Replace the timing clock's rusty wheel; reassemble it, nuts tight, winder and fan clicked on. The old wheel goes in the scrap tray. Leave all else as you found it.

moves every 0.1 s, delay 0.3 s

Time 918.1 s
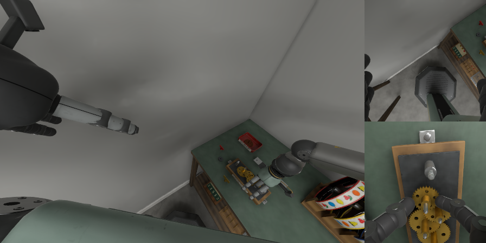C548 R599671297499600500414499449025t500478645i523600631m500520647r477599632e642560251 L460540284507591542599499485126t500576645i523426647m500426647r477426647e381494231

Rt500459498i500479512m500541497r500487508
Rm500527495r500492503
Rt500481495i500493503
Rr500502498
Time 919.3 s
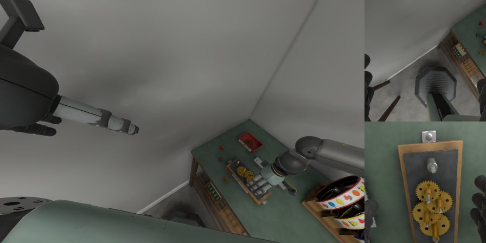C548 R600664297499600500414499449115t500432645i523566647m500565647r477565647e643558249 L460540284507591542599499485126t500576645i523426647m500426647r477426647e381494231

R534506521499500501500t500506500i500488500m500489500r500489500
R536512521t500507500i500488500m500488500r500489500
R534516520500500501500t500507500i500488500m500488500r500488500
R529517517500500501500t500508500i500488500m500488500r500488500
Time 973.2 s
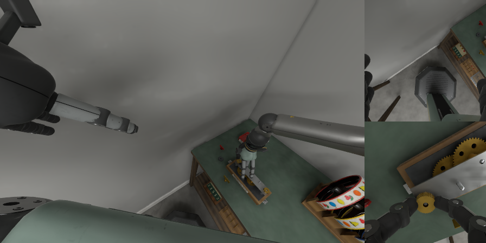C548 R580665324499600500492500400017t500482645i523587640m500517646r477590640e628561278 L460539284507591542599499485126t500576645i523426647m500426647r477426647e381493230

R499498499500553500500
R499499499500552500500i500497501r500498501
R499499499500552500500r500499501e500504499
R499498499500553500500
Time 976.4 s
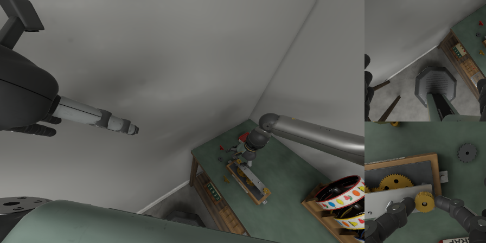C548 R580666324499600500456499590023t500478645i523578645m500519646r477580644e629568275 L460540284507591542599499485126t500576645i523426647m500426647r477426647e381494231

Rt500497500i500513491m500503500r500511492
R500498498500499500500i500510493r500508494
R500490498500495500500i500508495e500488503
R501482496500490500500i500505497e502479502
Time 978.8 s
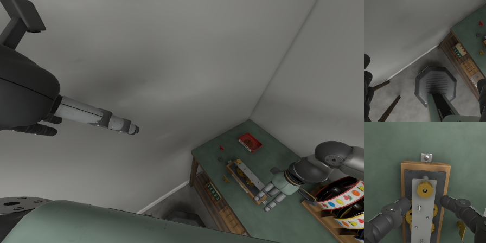C548 R602657287499600500422500438036t500472645i523603629m500526646r477602629e646557235 L460540284507591542599499485126t500576645i523426647m500426647r477426647e381494231

R500516499
R500515499t500501500m500499500
R499512499500500500500t500505500m500495500
R499508499t500508500m500492500
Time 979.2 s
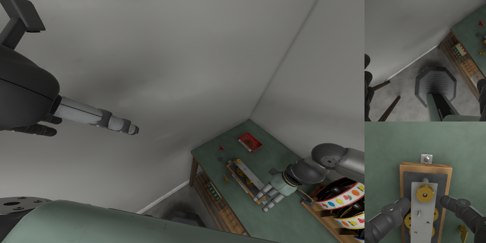C548 R602662287499600500422500438036t500472645i523603629m500526646r477602629e645559237 L460540284507591542599500485126t500576645i523426647m500426647r477426647e381494231

R499503499t500508500
R499501499t500505499i500498502m500493498r500499501
Rt500511496i500494505m500484494r500495504
Rt500516493m500476489r500494505
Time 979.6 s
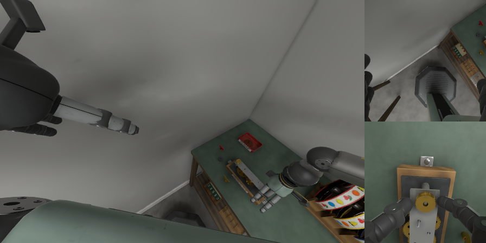C548 R602666287499600500422499438024t500478645i523603629m500520646r477602629e645560238 L460540284507591542599500485126t500576645i523426647m500426647r477426647e381494231

Rt500516493i500494505m500476489r500494505
Rt500516494i500494505m500476490r500494505
Ri500494505r500494505
Ri500493505r500493505
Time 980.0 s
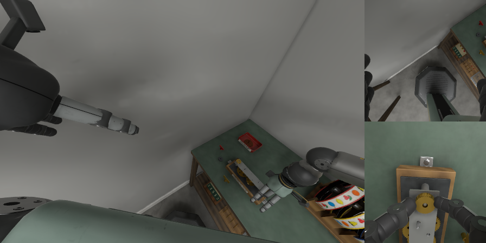C548 R602666287499600500422499438019t500481644i523597634m500517645r477597634e645560238 L460540284507591542599500485126t500576645i523426647m500426647r477426647e381494231

Rr500494504
hold
R499498500500505500500i500496502m500476489r500496502
R499498500500514500500i500496502r500496502
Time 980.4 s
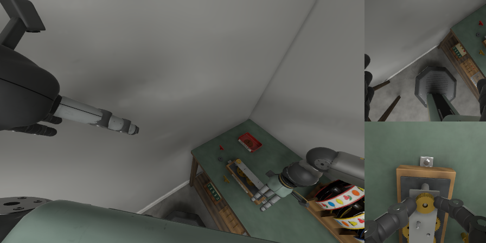C548 R602666287499600500422499438019t500481644i523590639m500517646r477590639e645560238 L460540284507591542599500485126t500576645i523426647m500426647r477426647e381494231

R499499500500520500500i500495503r500496502
R499498500500522500500i500495503r500495502
R499498500500517500500
R499499500501509500500r500495502
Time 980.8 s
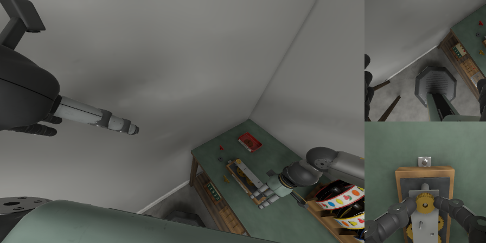C548 R602666287499600500414499449019t500481644i523586641m500517646r477586642e645560238 L460540284507591542599500485126t500576645i523426647m500426647r477426647e381494231

Rr500496502
hold
hold
R499498500500512500500
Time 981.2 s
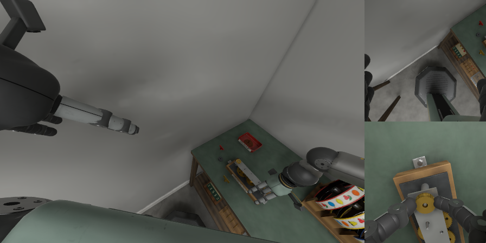C548 R602666287499600500406499467019t500481644i523582644m500517646r477580644e645560238 L460540284507591542599500485126t500576645i523426647m500426647r477426647e381494231

R499498500500524500500e500497502
R499499500500529500500
R500498501500527499500
R500499499500516499500
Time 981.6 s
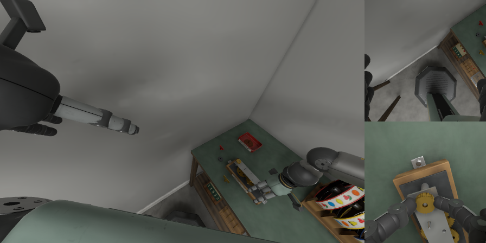C548 R602666287499600500401499483019t500481644i523582644m500517646r477578645e645560238 L460540284507591542599500485126t500576645i523426647m500426647r477426647e381494231

R499499498500506500500t500513495m500479491
Rt500515494m500477489
hold
hold
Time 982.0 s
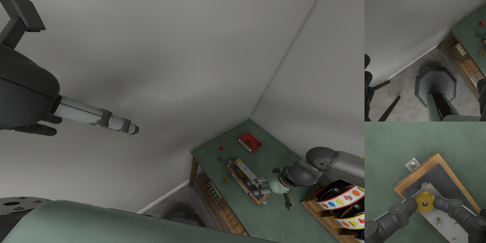C548 R602666287499600500400499509017t500481644i523582644m500516645r477578645e645560238 L460540284507591542599499485126t500576645i523426647m500426647r477426647e381494231

hold
R500499499500511500500
R500499499500522500500
R500498498500527500500
R500498499500525500500
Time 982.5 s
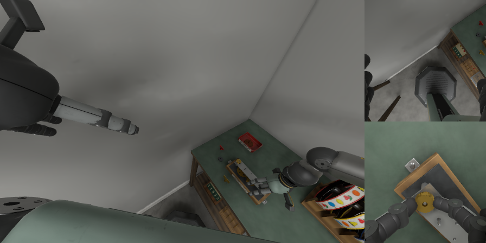C548 R602666287499600500401499510017t500481644i523582644m500516645r477578645e645560238 L460540284507591542599500485126t500576645i523426647m500426647r477426647e381494231

R500499499500516499500
hold
hold
R500499499500507500500
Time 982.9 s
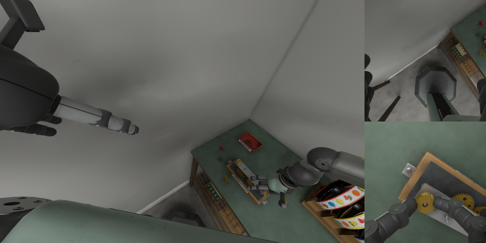C548 R602666287499600500410499545017t500481644i523582644m500517645r477578645e645560238 L460540284507591542599499485126t500576645i523426647m500426647r477426647e381494231

R500499499500513500500
R500499499500511500500
hold
hold
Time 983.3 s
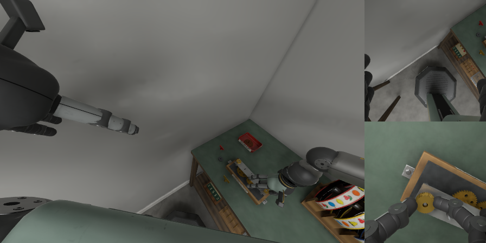C548 R602666287499600500414499552017t500481644i523582644m500517645r477578645e645560238 L460540284507591542599499485126t500576645i523426647m500426647r477426647e381494231

R500498499500496500500t500511496m500482493
R500498499500492500500t500504499m500494498
R500498499501494500500t500499500m500501500
hold
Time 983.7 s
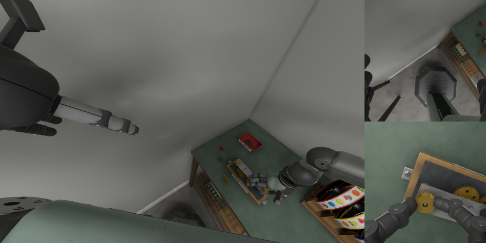C548 R602666287499600500417499556018t500481644i523582644m500517645r477578645e645560238 L460540284507591542599499485126t500576645i523426647m500426647r477426647e381494231

Rt500499500
R499499500500500500500t500499500m500500499
Rt500497500m500502500
Rt500493500i500507496m500505500r500508496
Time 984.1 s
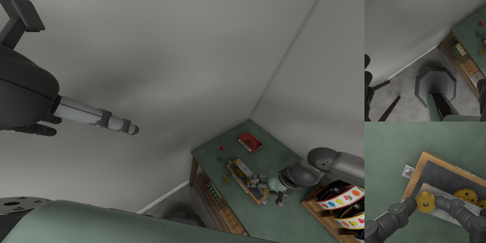C548 R602666287499600500413499550021t500480644i523582644m500519646r477578645e645560237 L460540284507591542599500485126t500576645i523426647m500426647r477426647e381494231

Rt500493500i500512493m500506500r500515491
Ri500515490m500505501r500519488
R499498499i500513490r500516490
R498492499500498500500i500510492r500511492
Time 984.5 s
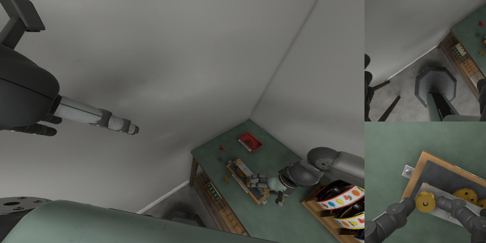C548 R602666287499600500413499550028t500476644i523585642m500522646r477581644e645560237 L460540284507591542599500485126t500576645i523426647m500426647r477426647e381494231

R497485500500495500500i500507494m500499500r500507494
R492484502500491501500t500504501m500496500
R484488506501488502500t500507501m500495500
R474496510501482502500t500509500m500495500e496498524
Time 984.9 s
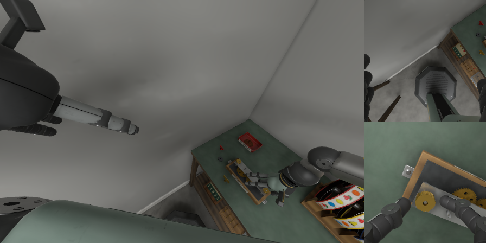C548 R602664287499600500412499548036t500473644i523600632m500526647r477599632e645560237 L460540284507591542599500485126t500576645i523426647m500426647r477426647e381494231

R465502514501477503500t500505500m500495500
R458508518501472504500t500504500m500495500
R455513519500468505500t500504499i500501499m500494498r500499501
R457514518500469505500t500501500i500502498m500499500r500501500
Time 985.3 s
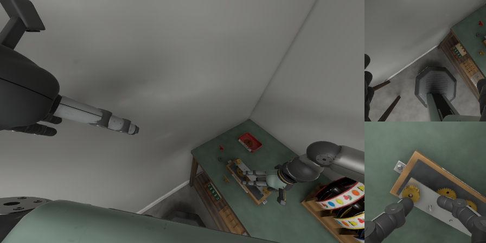C548 R593660291496600501404496527025t500479645i523601631m500521647r477602629e644559246 L460540284507591542599500485126t500576645i523426647m500426647r477426647e381494231

R459514517500470505500t500502499m500497499r500500501
R465513513500475504500t500508497i500499500m500489496r500497503e479507538
R471511511500479503500t500499500i500502498m500501500r500499501
R477509509500483503500t500504499i500501499m500494498r500499501
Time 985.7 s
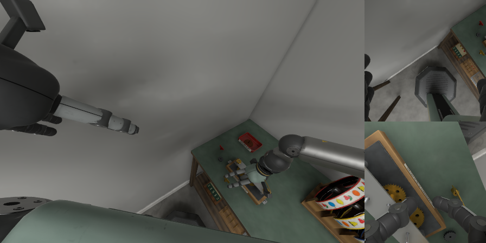C548 R575666298489599497402489482017t500481645i523600631m500517646r477603629e636564264 L460540284507591542599500486126t500576645i523426647m500426647r477426647e381494231

R483507507499488502500t500497502i500504496m500506503r500503497
R491504504500494501500r500502498
R496501500r500502498
R499499498500499500500r500503497
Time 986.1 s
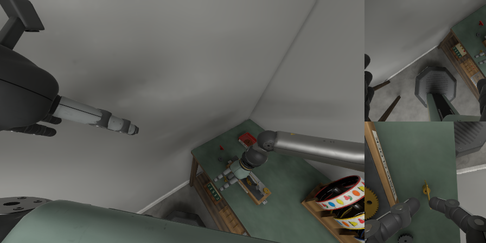C548 R563671303486599493413484454010t500484644i523598633m500512644r477601631e629566276 L460540284507591542599499485126t500576645i523426647m500426647r477426647e381494231

R500499499t500499500
hold
Ri500504496
hold
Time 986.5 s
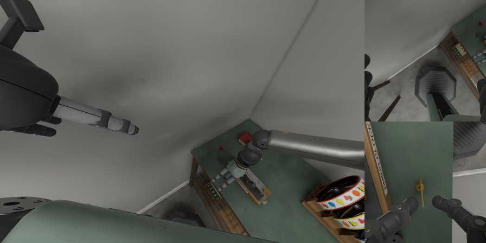C548 R561671304486599492415484450016t500482645i523598633m500516647r477600631e628567277 L460540284507591542599499485126t500576645i523426647m500426647r477426647e381494231

R500502499
R500509498500501500500
R500514498
R500515499i500504496
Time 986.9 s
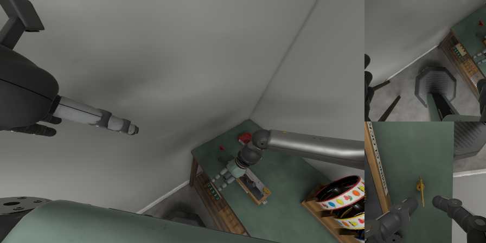C548 R561672304486599492415484450017t500482645i523597634m500516647r477600631e628567277 L460540284507591542599499485126t500576645i523426647m500426647r477426647e381494231

R500515499t500503500i500505495m500497500r500502498
R500511500t500505500m500495500
R500507499m500494500
Rt500505500m500494500
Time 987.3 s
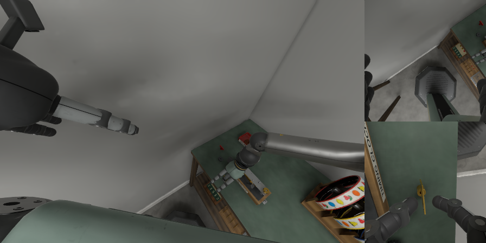C548 R561678304486599492414483451017t500482645i523597634m500516647r477600631e627571277 L460540284507591542599499485126t500576645i523426647m500426647r477426647e381494231

R500500499t500505500m500494500
Rt500505500m500494500
Rt500505500m500494500
Rt500505500
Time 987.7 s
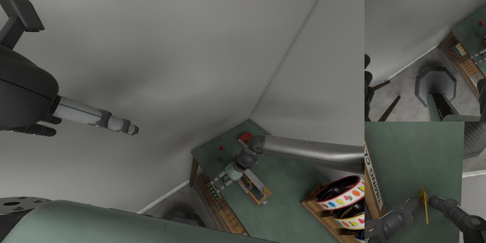C548 R561680304486599492414483451006t500487645i523598633m500510647r477600632e627572277 L460540284507591542599499485126t500576645i523426647m500426647r477426647e381494231

Rt500510496i500504497m500484492r500502498
R500497499t500522487i500501499m500466476r500499501
R500490499t500532477i500498502m500454458r500496503
R504482498t500532477i500494505m500454458r500494505
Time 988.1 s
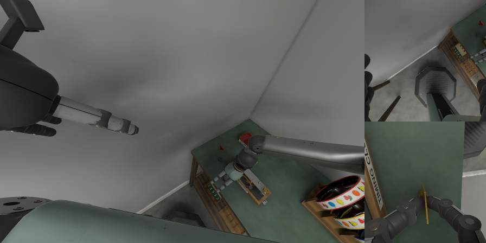C548 R561680304486599492414484451000t500491646i523598633m500507648r477600632e627572277 L460540284507591542599499485126t500576645i523426647m500426647r477426647e381494231

R512475496i500494505m500453458r500493505
R522472495i500494505r500493505
R533470493i500495504e521479472
R539472491i500496503r500494504e523479465
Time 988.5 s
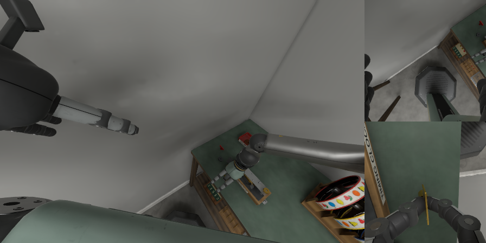C548 R562676303486599492414484451000t500493644i523597634m500505646r477596635e628569276 L460540284507591542599499485126t500576645i523426647m500426647r477426647e381494231

R543475490500499500500e521482462
R543478490e517486464
R538482492
R533487493
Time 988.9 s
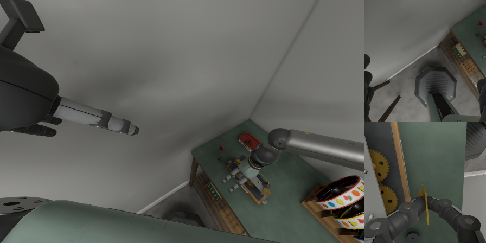C548 R577663301486599492414484451000t500493644i523590639m500505646r477588640e639560260 L460540284507591542599499485126t500576645i523426647m500426647r477426647e381494231

R527491494
R521495495
R513501497
R507504498
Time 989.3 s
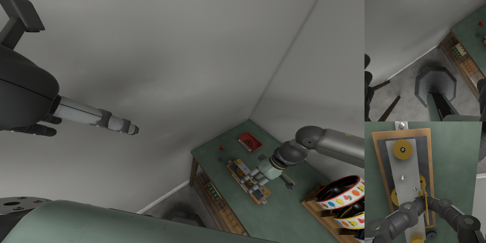C548 R593657298486599492415484450000t500493644i523590640m500505646r477586642e643556248 L460540284507591542599499485126t500576645i523426647m500426647r477426647e381494231

hold
hold
hold
R499500499
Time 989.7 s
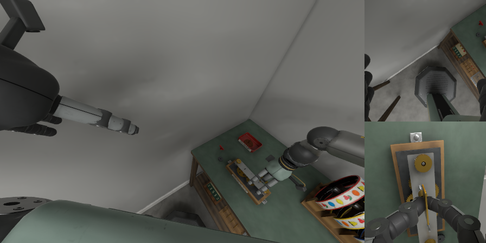C548 R599657297486599492415484450000t500493644i523590640m500505646r477586642e644557245 L460540284507591542599500485126t500576645i523426647m500426647r477426647e381494231

R499502499
R500504499
R500504499
R499503499
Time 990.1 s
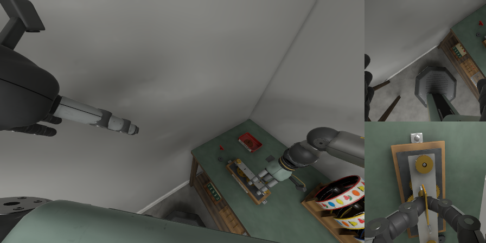C548 R599657297486599492415484450000t500493644i523590640m500505646r477586642e644557245 L460540284507591542599500485126t500576645i523426647m500426647r477426647e381494231

R499502499
R499502499
hold
hold
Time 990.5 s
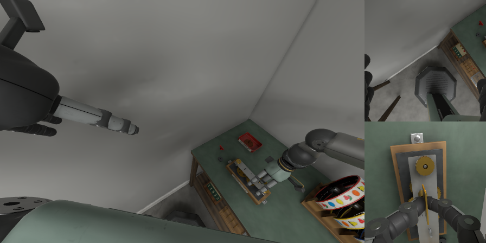C548 R599660297486599492415484450000t500493644i523590640m500505646r477586642e644557246 L460540284507591542599500485126t500576645i523426647m500426647r477426647e381494231

R500500500
R500502500
R499505499
R499507499
R499508499
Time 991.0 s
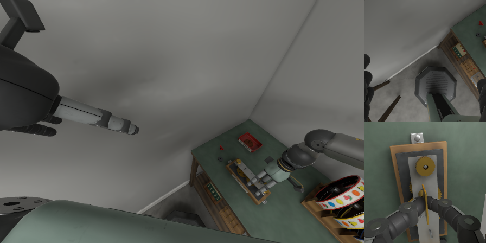C548 R599660297486599492415484450000t500493644i523590640m500505646r477586642e644558246 L460540284507591542599500485126t500576645i523426647m500426647r477426647e381494231

R499508499
R499511498
R500514498
R500515498
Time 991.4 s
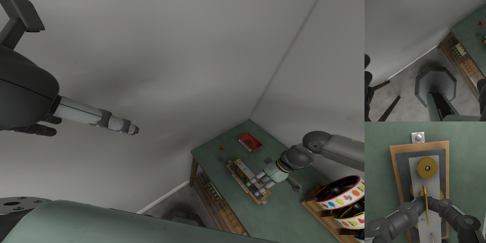C548 R599663297486599492415484450000t500493643i523590640m500505646r477586642e644559247 L460540284507591542599499485126t500576645i523426647m500426647r477426647e381494231

R500512498499500500500
R500507498
R500503498
R500500498
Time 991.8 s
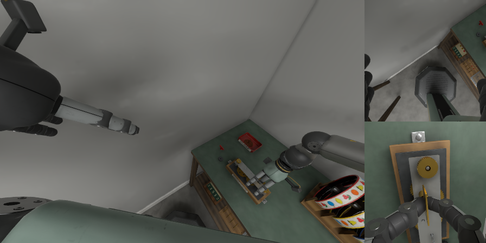C548 R600663298486599493415484450000t500493643i523590640m500505646r477586642e644559248 L460541284507590542599499485126t500576645i523426647m500426647r477426647e382494232

hold
R499500498
hold
hold
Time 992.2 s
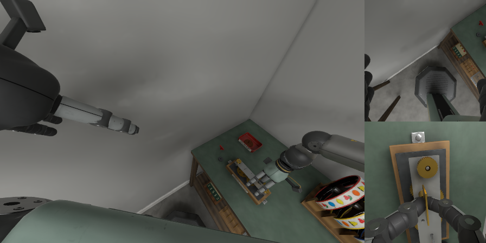C548 R599663297486599492415484450000t500493643i523590640m500505646r477586642e643559247 L460540284507591542599499486126t500576645i523426647m500426647r477426647e381493231

R500499499
R500498499
hold
hold
hold
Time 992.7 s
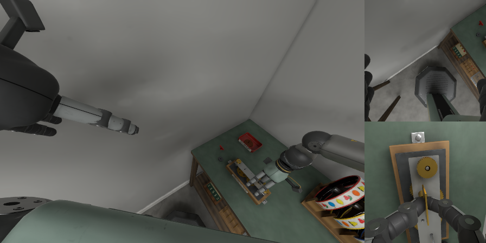C548 R599663297486599492415484450000t500493643i523590640m500505646r477586642e644559247 L460540284507591542599500485126t500576645i523426647m500426647r477426647e381494231

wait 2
Rt500517491m500472484
Rt500499500m500499500
R499499498m500501500
hold
Rt500500499m500500499
R500500499t500500499m500500499
Rt500496499i500501499m500504499r500501499
Rt500490501i500507495m500510500r500509494
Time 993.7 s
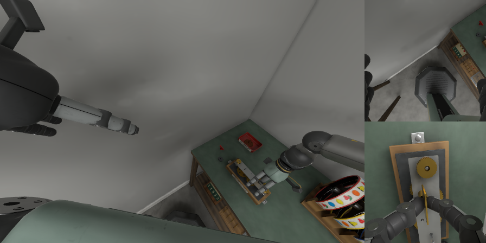C548 R599662297486599492415484450000t500490644i523590640m500508647r477586642e644559247 L460540284507591542599500485126t500576645i523426647m500426647r477426647e381494231

R499499499t500490501i500509493m500510500r500512491
Rt500493501i500508494m500506500r500513490
R499498500t500497501r500508493
R498493500t500496501i500504497m500504501r500508493
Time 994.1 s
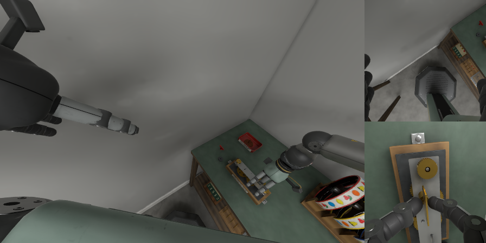C548 R599663297486599492415484450013t500484644i523593637m500515646r477593637e644559247 L460540284507591542599500485126t500576645i523426647m500426647r477426647e381494231

R496488502t500493501i500504497m500507501
R492488507500500499500t500490500i500504497m500510500r500507494e498494509
R486491513501500498500t500489500i500504496m500511500r500504496e495495519
R479493521501500498500i500504496r500504496e491498527
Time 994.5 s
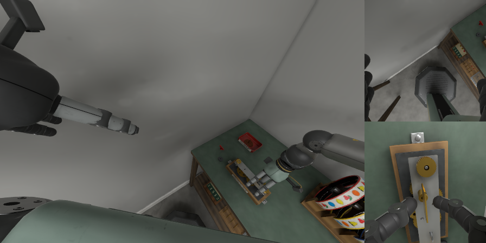C548 R598660297486599492415484450023t500479645i523597634m500519647r477598633e643558247 L460540284507591542599500485126t500576645i523426647m500426647r477426647e381494231

R473494527501500498500r500501498e487497535
R468496531502500497500m500502500r500501499
R465498534502500497500
R465501534502500497500
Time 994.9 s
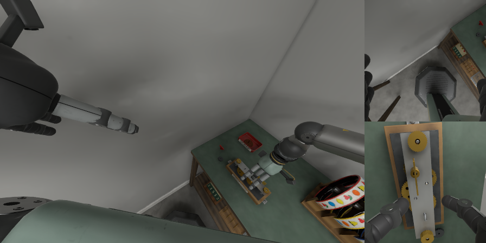C548 R592657304488599493414486450042t500470645i523600631m500529647r477602630e641557254 L460540284507591542599500486126t500576645i523426647m500426647r477426647e381494231

R465504534502500497500
R466509534502500497500
R468514532502500497500
R472520528503499498500e468510532
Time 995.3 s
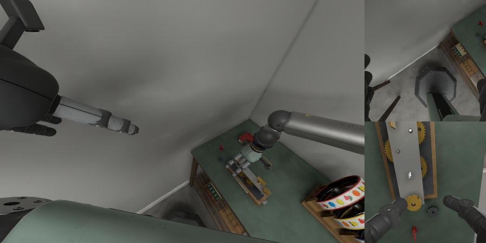C548 R575658321493600496414492450044t500468645i523602629m500530647r477603629e629557277 L460540284507591542599500485126t500576645i523426647m500426647r477426647e381494231

R478523522503500498500
R485525513502500498500
R491524508
R496521503501500499500
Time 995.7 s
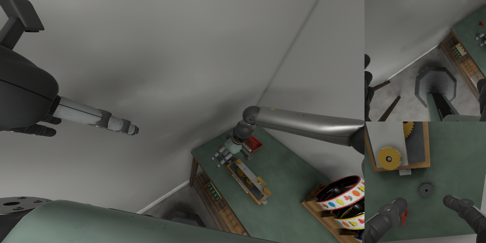C548 R563666333497600498414497449044t500468645i523602629m500530647r477603629e616562291 L460541284507591542599499485126t500576645i523426647m500426647r477426647e381494230

R499515501502500499500
R500508499
hold
hold
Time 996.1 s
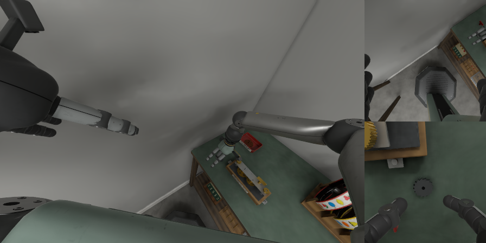C548 R561675336499600499414499449044t500468645i523602629m500530647r477603629e611567294 L460541284507591542599499485126t500576645i523426647m500426647r477426647e381494230

hold
hold
R501507500
R502514500
R501517499
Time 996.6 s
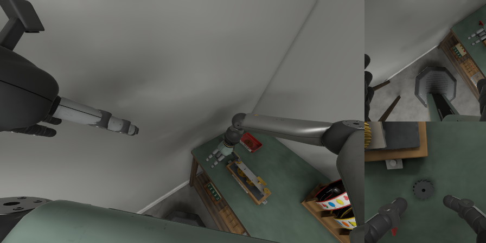C548 R561676336499600500414499449044t500468645i523602629m500530647r477603629e611568294 L460541284507591542599499485126t500576645i523426647m500426647r477426647e381494231

R500515500500500500500t500502500m500498500
R500512499t500505500m500495500
R500508498t500509500m500491500
Rt500511500m500489500
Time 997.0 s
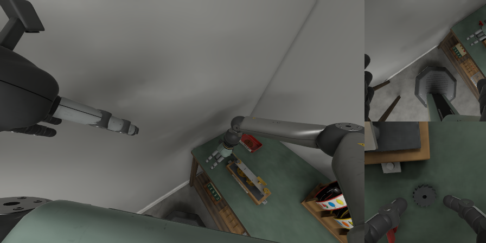C548 R561683336499600500414499449044t500468645i523602629m500530647r477603629e609572294 L460541284507591542599499485126t500576645i523426647m500426647r477426647e381494231

R500501499t500503499i500500501m500496499r500499501
Rt500506498i500497503m500491497r500496504
R500501499t500508497i500494505m500487495r500494505
R500499499i500494505r500494505
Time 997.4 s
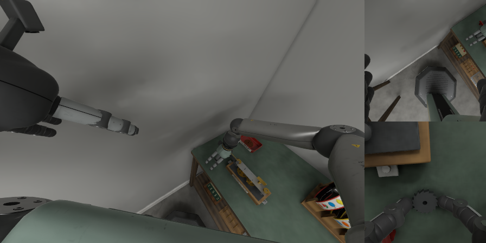C548 R561685336499600500414499449030t500475645i523602629m500523647r477602629e608573294 L460541284507591542599499485126t500576645i523426647m500426647r477426647e381494231

R500492499t500508498i500494505m500488497r500494505
R501483498i500494505m500489497r500494505
R503471496i500493505r500493505e509482498
R507463493i500493505e514476495
